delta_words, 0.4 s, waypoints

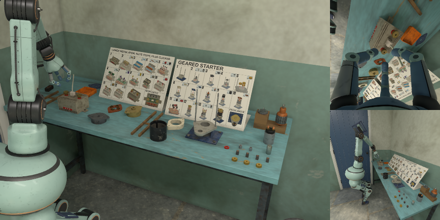R -514 599 1544, 18 92 36, 39 -40 83, 35, tips 0 -26 147, 22 13 146, -22 13 147. Base. Camera 783, 1 44 90, 100 -1 0

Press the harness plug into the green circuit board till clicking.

done
